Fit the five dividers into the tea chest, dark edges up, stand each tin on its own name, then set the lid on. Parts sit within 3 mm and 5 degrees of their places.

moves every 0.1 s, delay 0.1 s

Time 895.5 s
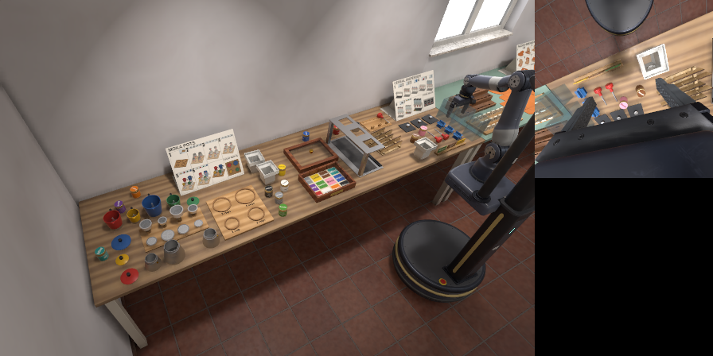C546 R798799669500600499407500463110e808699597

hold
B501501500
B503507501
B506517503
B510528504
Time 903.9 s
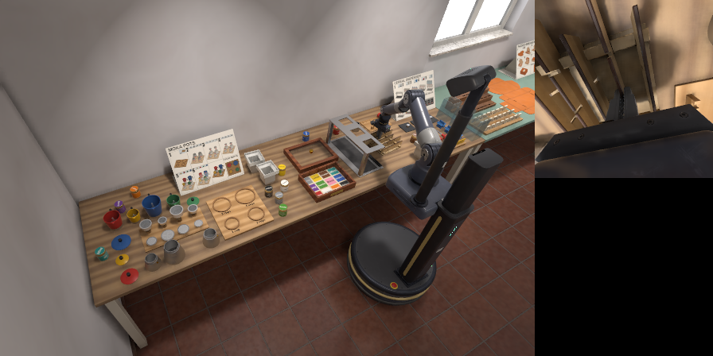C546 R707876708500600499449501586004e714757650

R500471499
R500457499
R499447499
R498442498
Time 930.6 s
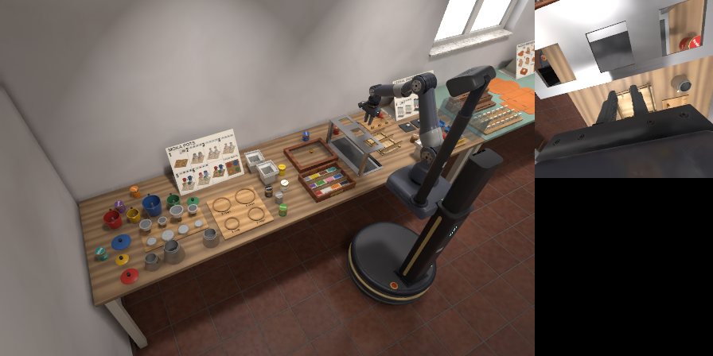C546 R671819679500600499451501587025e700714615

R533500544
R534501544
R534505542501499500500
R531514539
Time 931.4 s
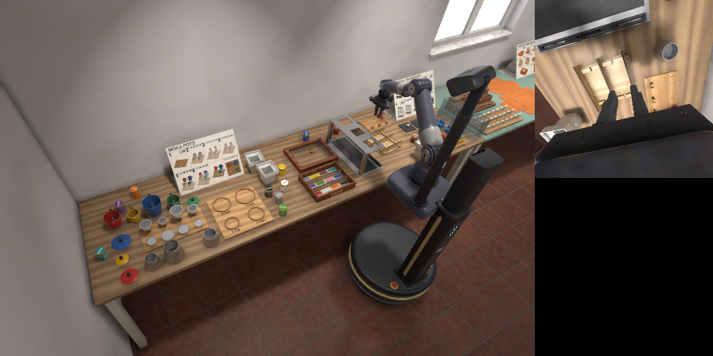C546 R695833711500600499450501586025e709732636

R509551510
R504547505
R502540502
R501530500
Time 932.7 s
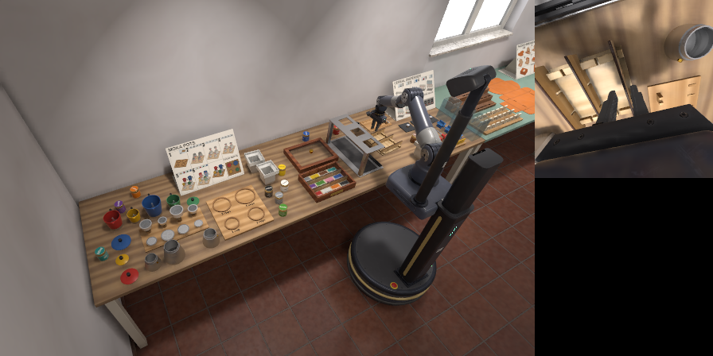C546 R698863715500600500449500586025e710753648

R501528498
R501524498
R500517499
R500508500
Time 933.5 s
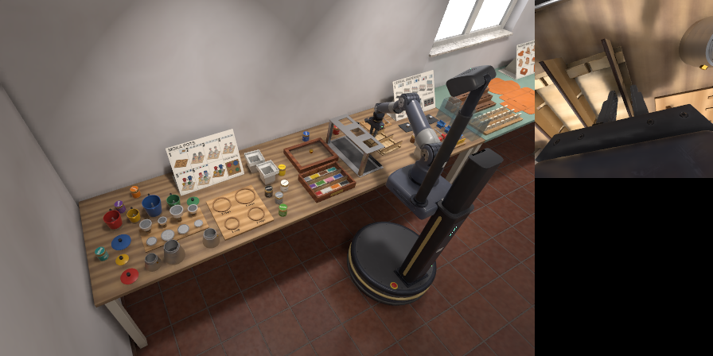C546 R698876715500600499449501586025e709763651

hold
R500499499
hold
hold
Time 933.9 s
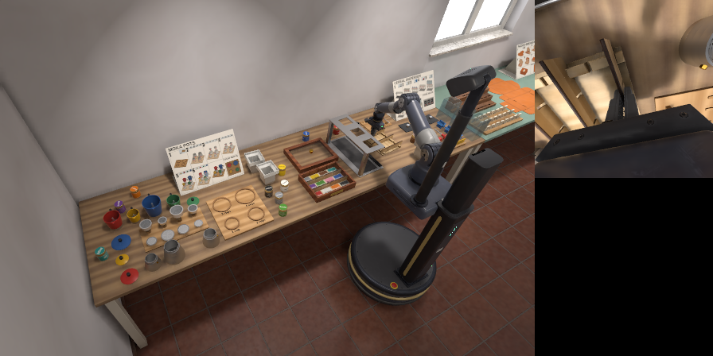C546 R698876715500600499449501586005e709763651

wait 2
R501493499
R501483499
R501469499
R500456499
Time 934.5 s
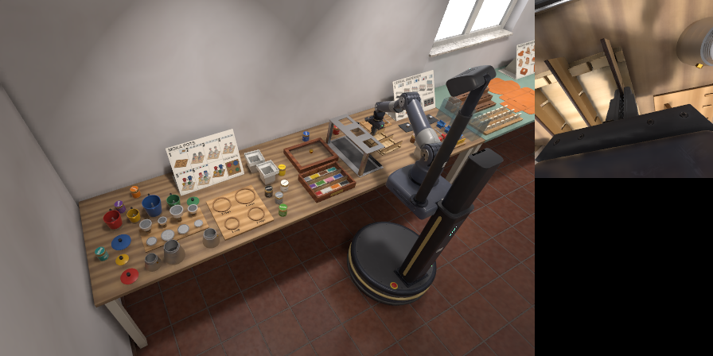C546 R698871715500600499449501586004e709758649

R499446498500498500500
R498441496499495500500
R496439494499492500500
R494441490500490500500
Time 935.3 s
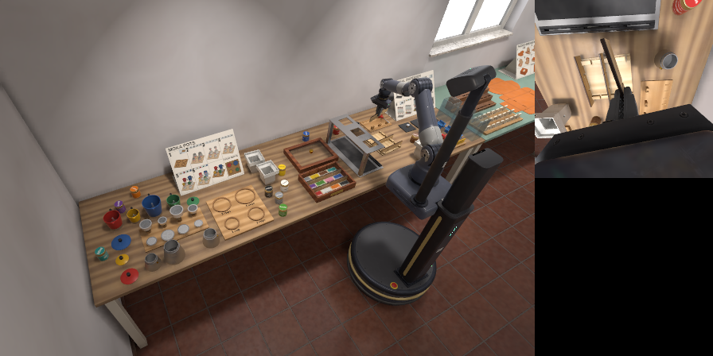C546 R693825708500600499432501573004e709729634

R469476455500485500500
R466490451500485500500
R466497450499485501500
R465499449499485501500
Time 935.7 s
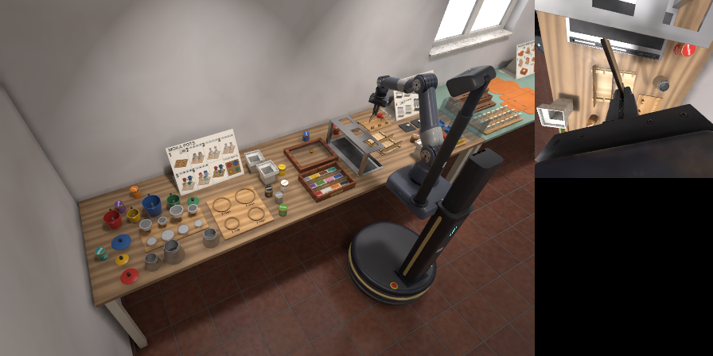C546 R678815687500600499415501553004e703714616

R466499450499485500500
R464499449499485500500
R464499450499485501500
R465500449499485501500
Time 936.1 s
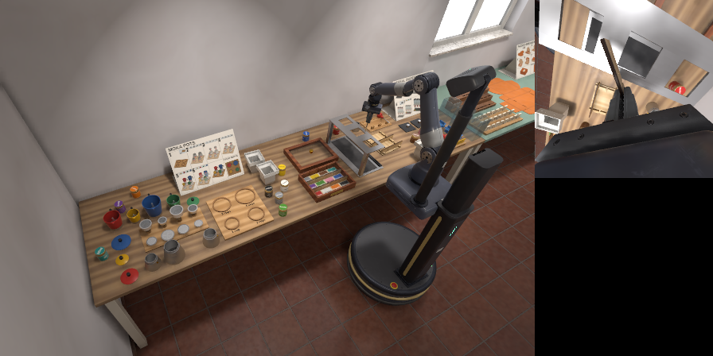C546 R664814668501600498406501535004e699709607

R467500450500485501500
R465499449500485500500
R465499450499485500500
R465499450499485501500
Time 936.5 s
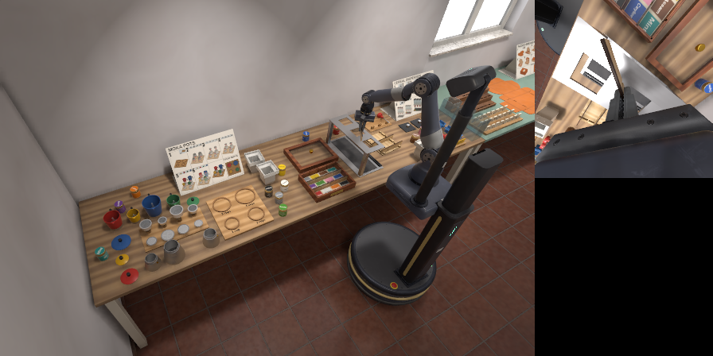C546 R646814643501600498400501509004e692705594

R466500451499485501500
R466502450499485500500
R467511452499485500500
R469522456499485501500
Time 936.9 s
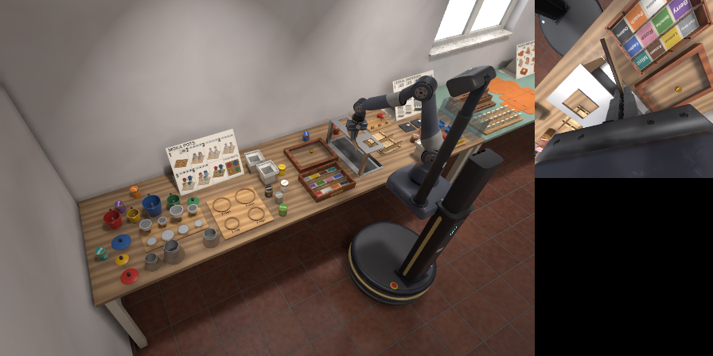C546 R632815624501600498401501489004e688705588

R474535463499485501500
R481545472499486501500
R486554480499487500500
R491556487500490500500
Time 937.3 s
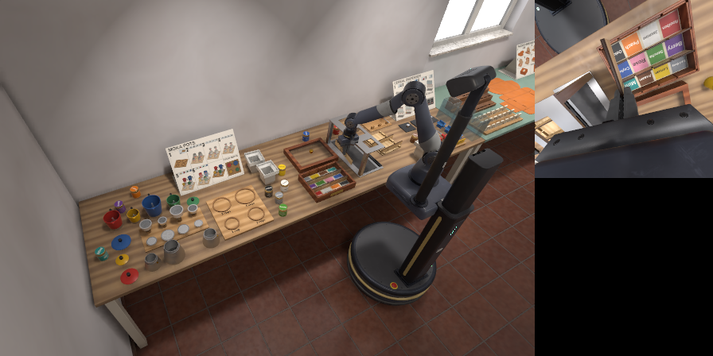C546 R620830607502600497406500467004e675712585

R495553493500493501500
R499547497500496501500
R500536499500498501500
R501525499
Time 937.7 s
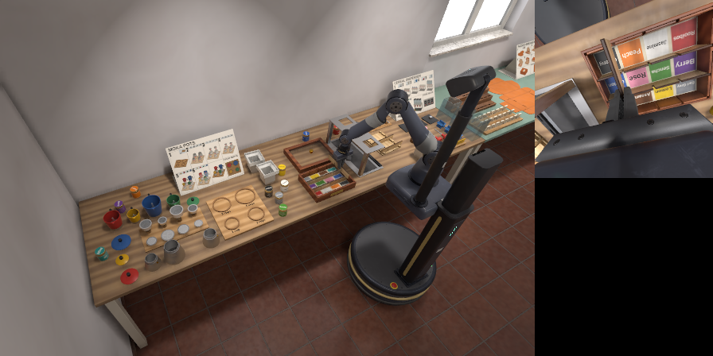C546 R617855603502600497410501456004e659726589

R501516499
R501509500
R501505500
R501503500
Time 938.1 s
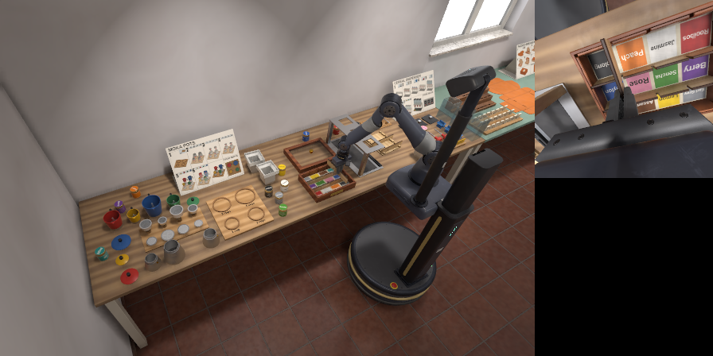C546 R617861603502600497411500455004e656730590

R501501500
hold
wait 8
R501500501500499499500
R500501501500499498500
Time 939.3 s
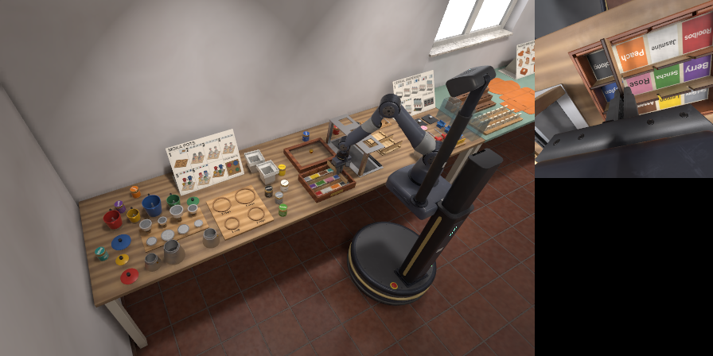C546 R617862603502600497411500455004e656731590

R500502501
R501502500
R502503500
R501503500
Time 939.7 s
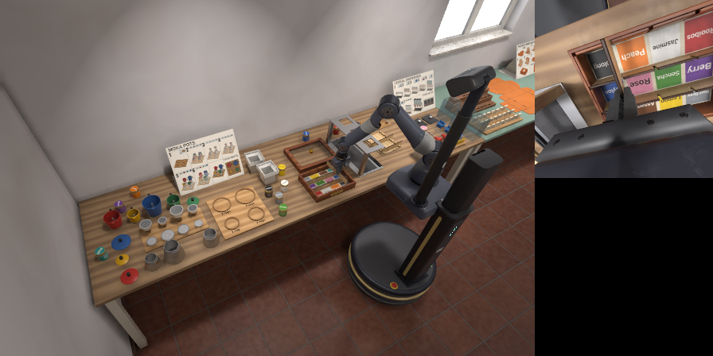C546 R617863603503600497411502454004e655732590

R501503500
R500502500
R500502501
R500502501
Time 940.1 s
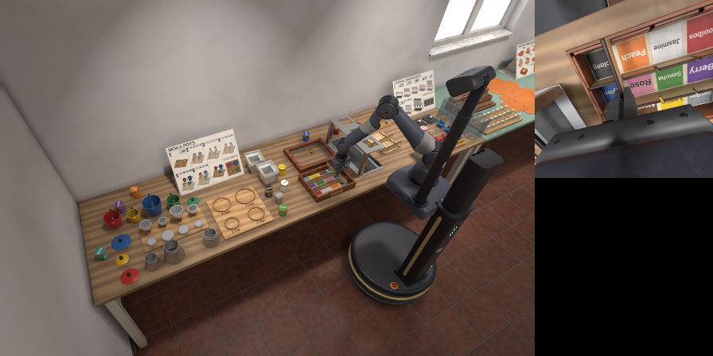C546 R617865603504600497411502454004e654733591

R500503501
R500503501501500501500
R501504500
R501505500502500501500
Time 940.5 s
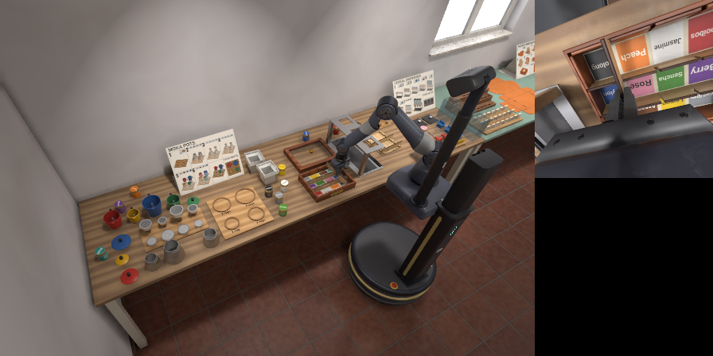C546 R617867604503600498411502455004e653734591

R501506500502500501500
R501505500
R501505500
R501505500
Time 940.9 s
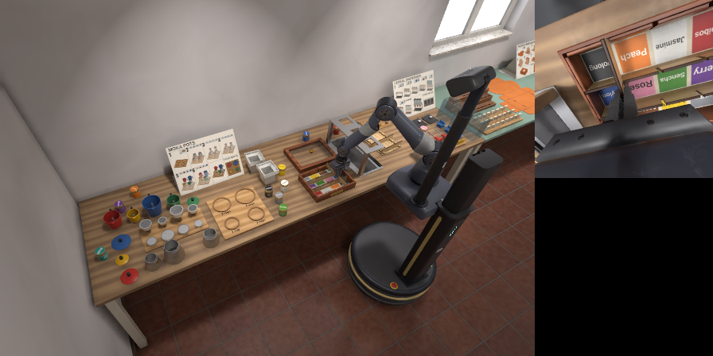C546 R617869603502600500411502455004e652736591

R501505500
R501505500
R501505500
R501505500
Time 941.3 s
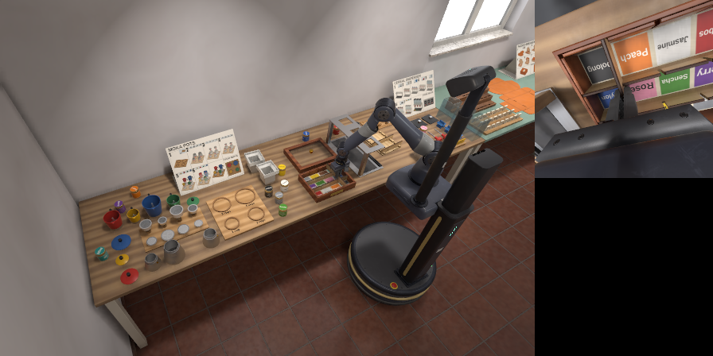C546 R617872603502600500411502455004e651737591

R501505500
R501505500
R501504500
R501504500
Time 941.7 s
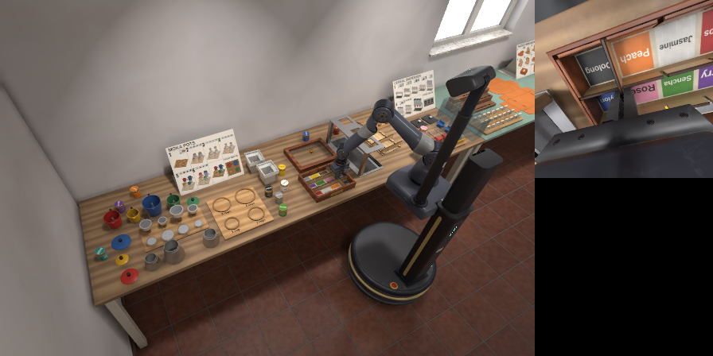C546 R617874603502600500411502455004e650739591

R501503500
hold
hold
R501500500500500500521
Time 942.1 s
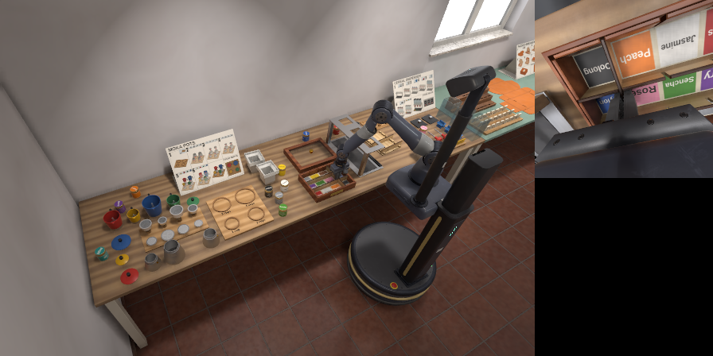C546 R617875603502600500411502455004e649740591

hold
R501499500
hold
hold
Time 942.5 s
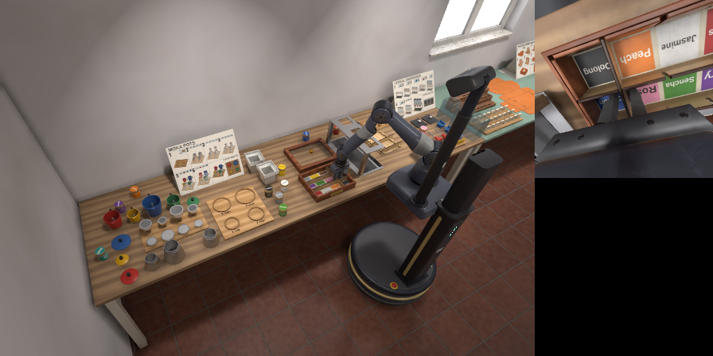C546 R617876604502600500411502455025e649740591

R501495500
R501490500
R501479500
R501467500
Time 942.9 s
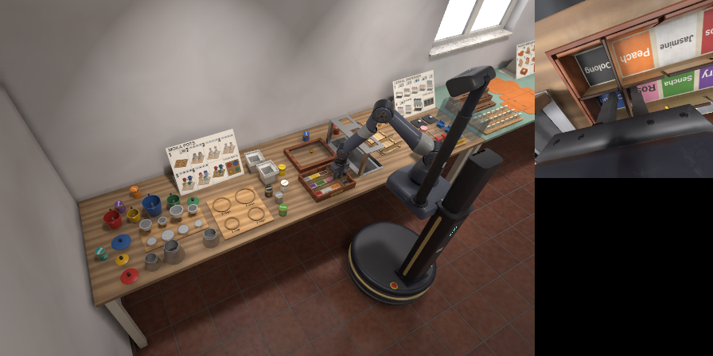C546 R617873604502600500411502455025e651736591

R502456500500501500500
R504449502500504500500
R505445504500507500500
R508447506500509500500
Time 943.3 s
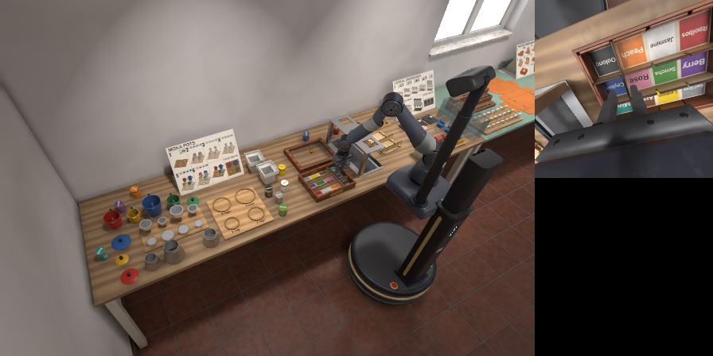C546 R618852604502600500409501458025e663722587

R511448510500512500500
R515450514500514500500
R520456520500514500500
R526461527500514500500
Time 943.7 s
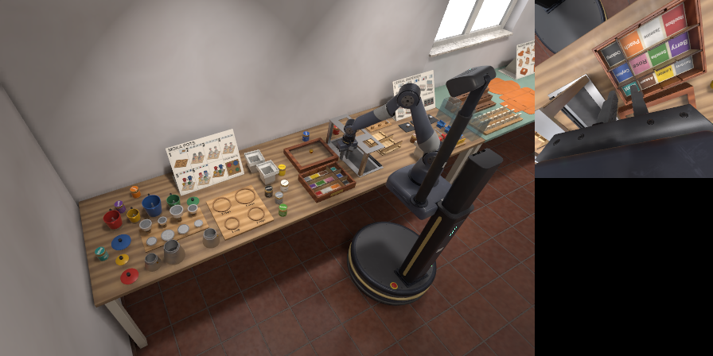C546 R623830609501600500403501476025e678709585

R532472533500514500500
R536484536500514500500
R538493538500515499500
R539498539500515499500
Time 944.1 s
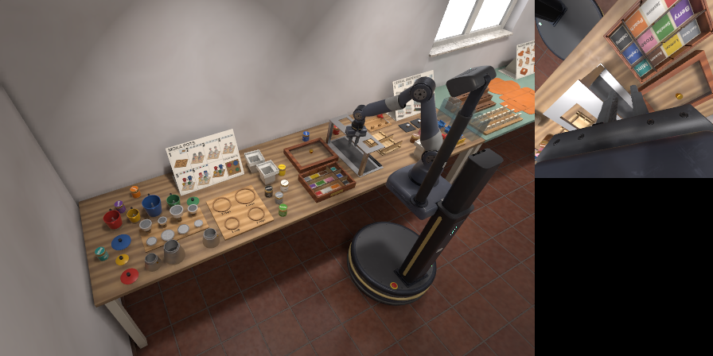C546 R637819624500600499400500498025e690705589

R539500540500514500500
R538500539501514500500
R539500539501514500500
R539500539501514500500
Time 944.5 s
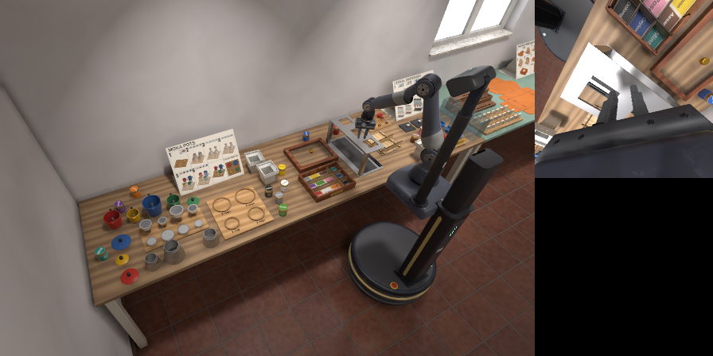C546 R654819641500600499402501520025e697704595

R539500540501514499500
R538500539500514499500
R539500540500515500500
R539500540501515500500
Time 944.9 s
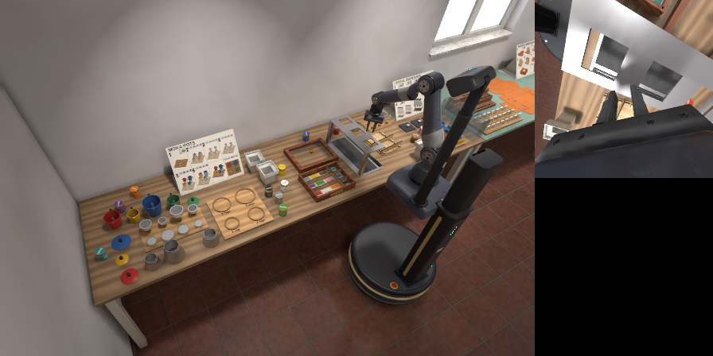C546 R671819658500600499409501541025e703706604

R539499539501514500500
R539500539501514500500
R538502539501514499500
R538506539500515499500
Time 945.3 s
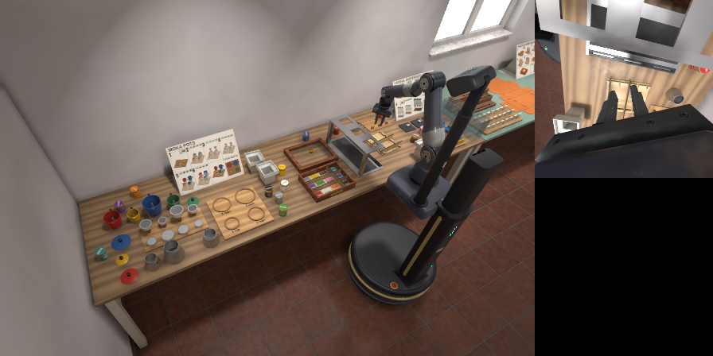C546 R686819673499600499418500558025e708709610

R535515535500514500500
R532525532501514500500
R526536527501514500500
R520544520501513500500
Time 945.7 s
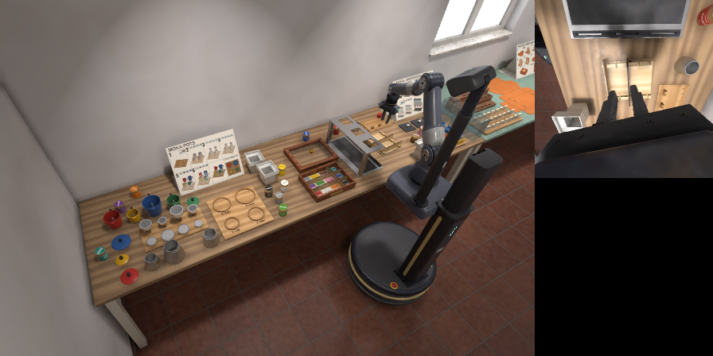C546 R703828691500600499435500576025e714720626

R514549513501511500500
R509550509501508500500
R505547504501505500500
R502539501501503500500
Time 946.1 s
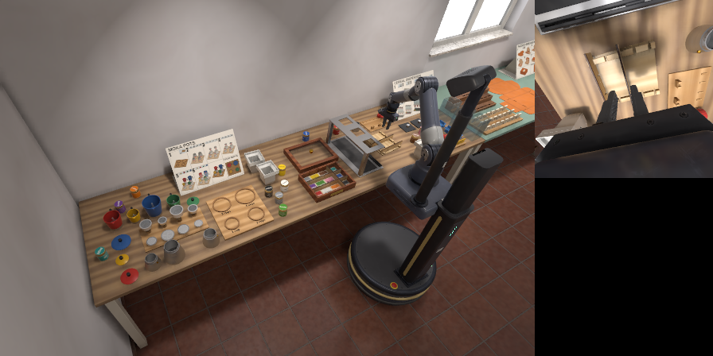C546 R708847696500600499447500585025e716730636

R501527500
R501518499
R500509499
hold
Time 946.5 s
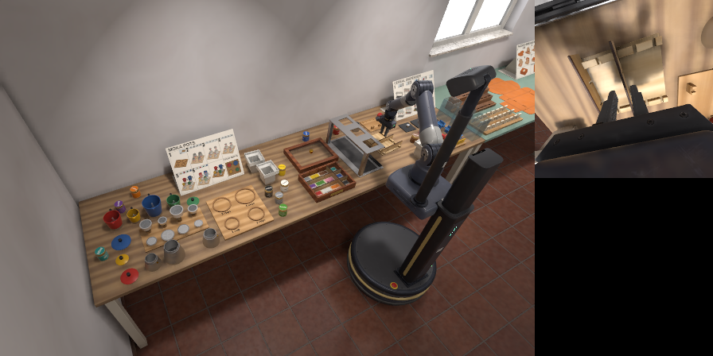C546 R709861697500600500449500586025e715739642

hold
hold
R501507499
R501517499499500499500
R500525499
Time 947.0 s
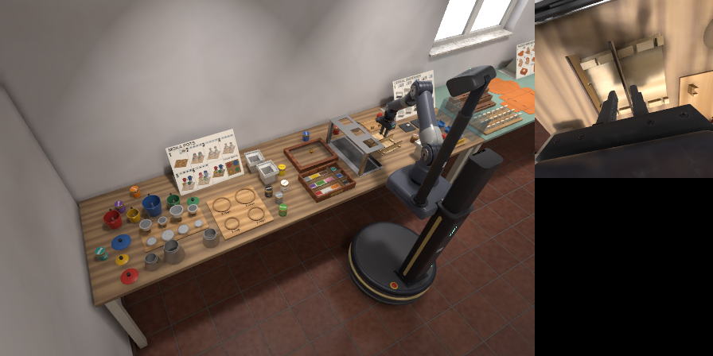C546 R709862697500600500449500586025e715740642

R500527499
R501523498
R501516499
R500508499
